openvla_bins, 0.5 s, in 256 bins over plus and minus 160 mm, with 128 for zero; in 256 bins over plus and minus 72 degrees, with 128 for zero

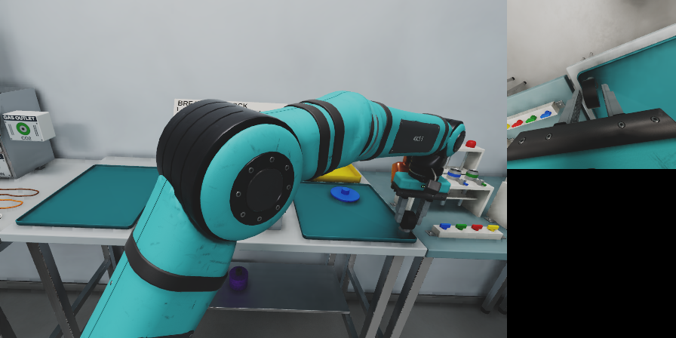R 405 129 675, -5 91 41, -99 -10 11, 38. Camera 436, 4 -91 -41

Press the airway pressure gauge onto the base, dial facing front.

128 129 129 129 127 128 0
